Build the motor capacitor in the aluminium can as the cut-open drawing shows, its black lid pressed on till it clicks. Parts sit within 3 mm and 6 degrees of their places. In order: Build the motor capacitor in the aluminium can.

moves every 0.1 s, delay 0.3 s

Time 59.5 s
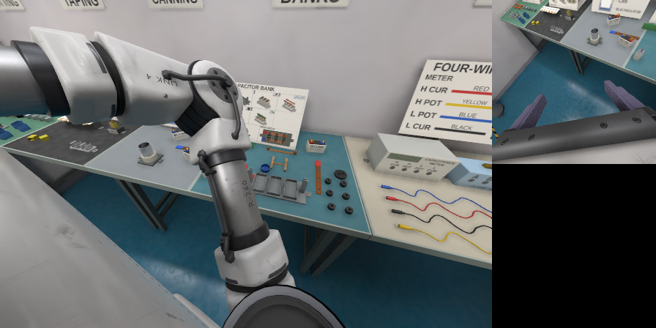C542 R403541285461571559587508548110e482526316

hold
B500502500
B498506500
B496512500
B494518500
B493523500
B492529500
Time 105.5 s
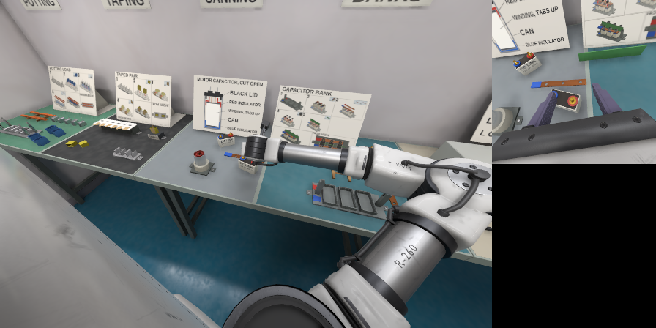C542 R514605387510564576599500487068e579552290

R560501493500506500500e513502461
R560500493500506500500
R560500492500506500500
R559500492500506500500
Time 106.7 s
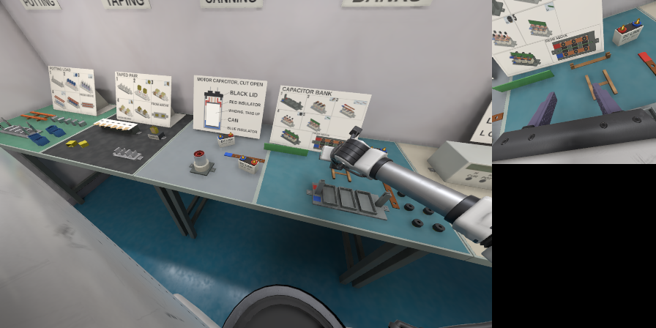C542 R586605376529564571592501462068e592556249

R559499493500505500500e501505494
R559500492500505500500e501505496
R559501492500505500500
R559502492500505500500
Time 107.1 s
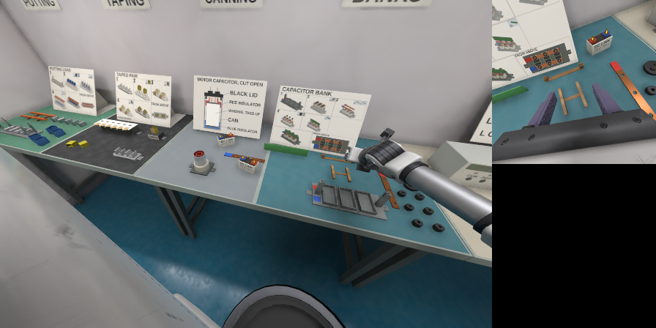C542 R613605372535565568589500454068e592558243

R558506493500505499500
R557510493500504499500
R555516493500504500500
R554520493500504500500
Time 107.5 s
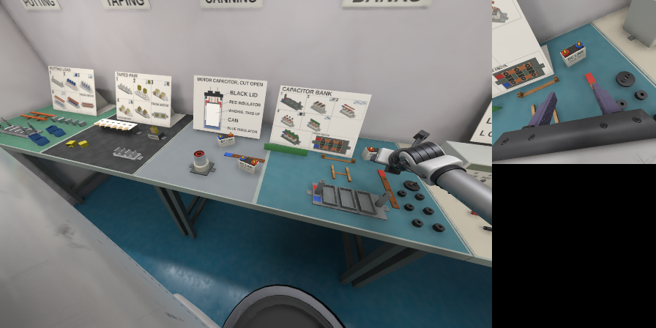C542 R634606369539565566586500449068e593560244

R549524494500504499500
R543524495
R532521496
R522516497501501500500
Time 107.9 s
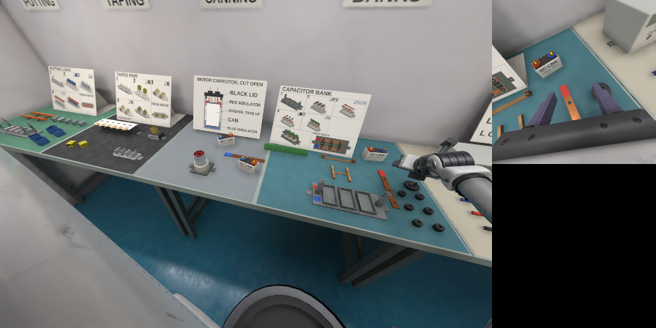C542 R657612366542565563583500444068e594568248

R513510499
R507506500
R503502500
hold
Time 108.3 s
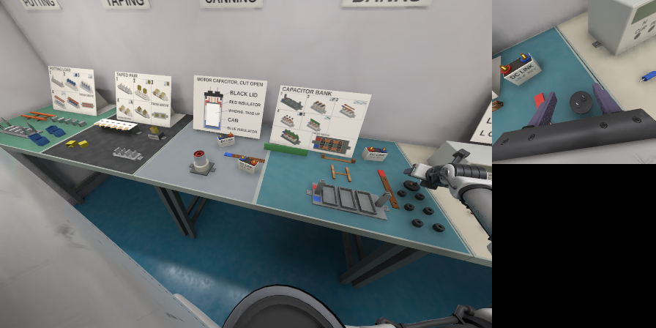C542 R671620364544565562582500442068e595576253

hold
hold
hold
R498505499
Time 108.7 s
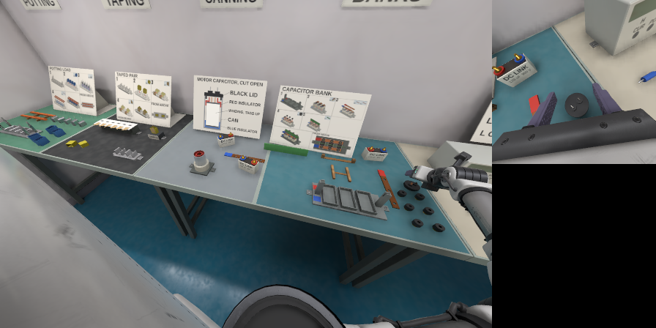C542 R673622363544564563581500442068e595578254

R496509498
R496513498
R497514499
R499514500
R500513500
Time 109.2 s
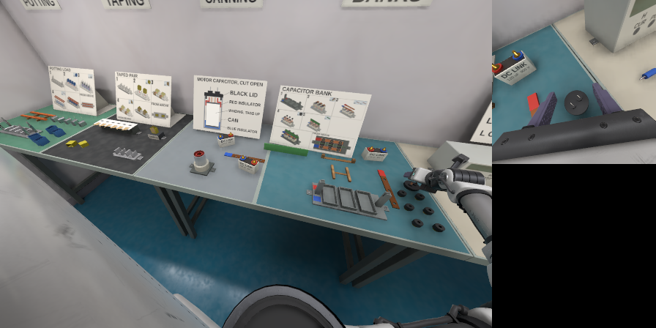C542 R672624363545564562581500442068e595578253

R500509500
R500507500
hold
hold
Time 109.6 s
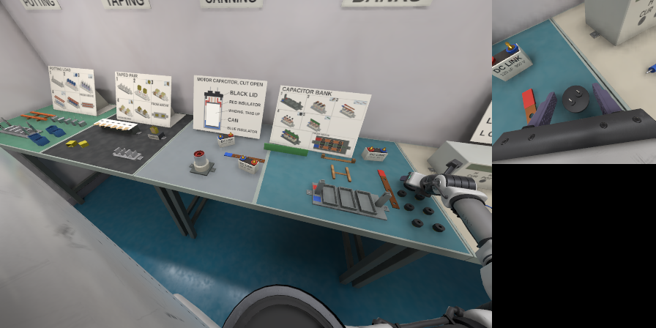C542 R672630363545564562581500442068e595581253

hold
hold
R500500500
hold
hold
R500500500500500500467
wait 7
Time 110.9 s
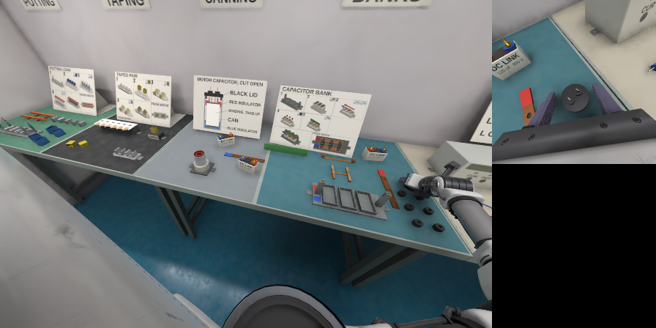C542 R672631363545564562581500442068e595582253

hold
hold
hold
hold
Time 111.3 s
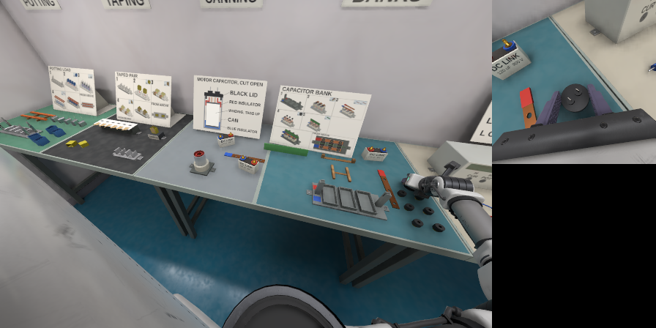C542 R672631363545564562581500442050e595582253

R500494500
R498486500
R488476501
R477471502500499500500
R466466503499497500500
R459465504500496500500
R453467504500495500500
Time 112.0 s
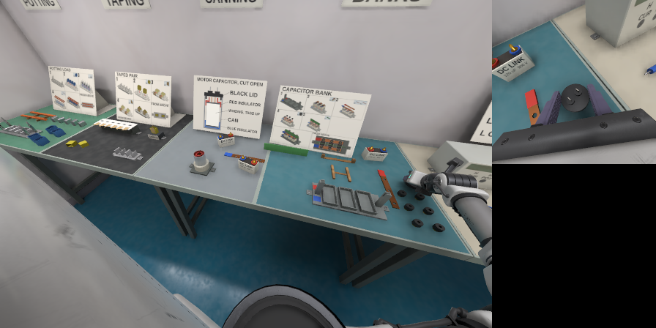C542 R670626363545564563581500442050e595578252

R450471505500494501500
R447476505499494501500e495475488
R445482505500494501500e495477490
R443489506500493500500
